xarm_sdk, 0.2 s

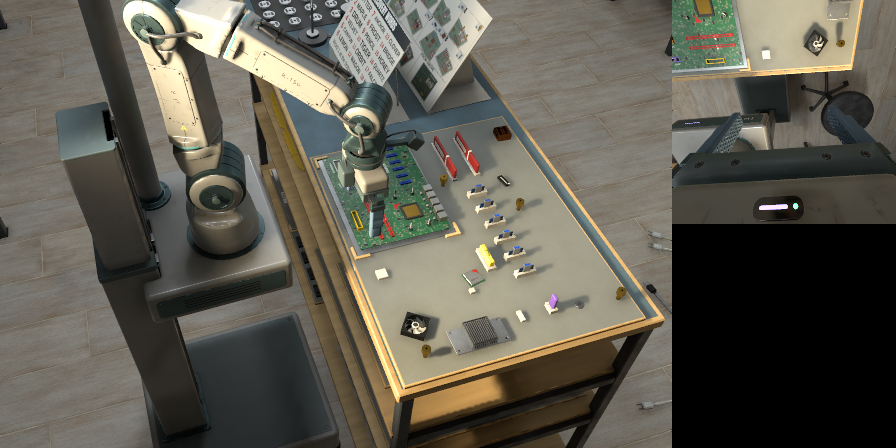R 295 -200 306, 0 0 -100, 0 -100 0, 110. Base. Camera -25 -1017 1257, 20 63 -75, 95 -32 -1
arm.set_servo_cartesian([295.3, -199.6, 305.8, 180.0, 0.0, 0.0])
arm.set_gripper_position(850)
base.move(0.0, 0.0, 0.0)

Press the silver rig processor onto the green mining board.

arm.set_servo_cartesian([295.2, -199.6, 305.9, 180.0, 0.0, 0.0])
